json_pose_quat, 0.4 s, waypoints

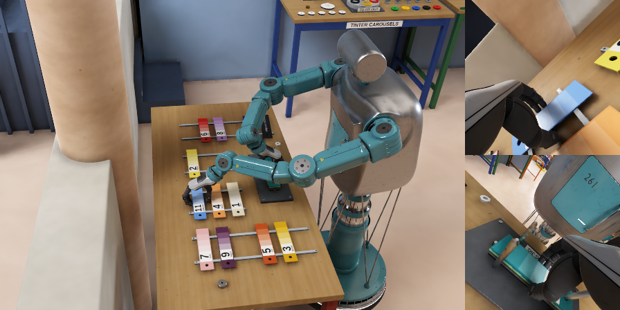R 400 -2 41, 0 0 -100, -100 0 0, 40, tips 15 19 124, 22 74 125, 4 74 125. L 705 114 16, 0 0 -100, -100 1 0, 50, tips 15 -14 124, 21 -79 125, 4 -79 125. Base. Camera 822 1532 1333, -13 -78 -61, -99 15 2
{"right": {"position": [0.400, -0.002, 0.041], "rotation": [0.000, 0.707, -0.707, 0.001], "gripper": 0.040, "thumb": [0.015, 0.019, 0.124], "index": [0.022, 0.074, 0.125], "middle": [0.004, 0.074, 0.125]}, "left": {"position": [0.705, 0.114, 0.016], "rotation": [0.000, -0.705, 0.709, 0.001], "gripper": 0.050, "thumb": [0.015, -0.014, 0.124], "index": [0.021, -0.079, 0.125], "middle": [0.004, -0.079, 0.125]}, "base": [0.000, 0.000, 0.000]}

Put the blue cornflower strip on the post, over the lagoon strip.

{"right": {"position": [0.401, -0.002, 0.041], "gripper": 0.043, "thumb": [0.015, 0.018, 0.124], "index": [0.021, 0.076, 0.125], "middle": [0.004, 0.075, 0.125]}, "left": {"position": [0.705, 0.114, 0.017], "gripper": 0.027, "thumb": [0.015, -0.020, 0.124], "index": [0.021, -0.073, 0.125], "middle": [0.005, -0.074, 0.125]}}
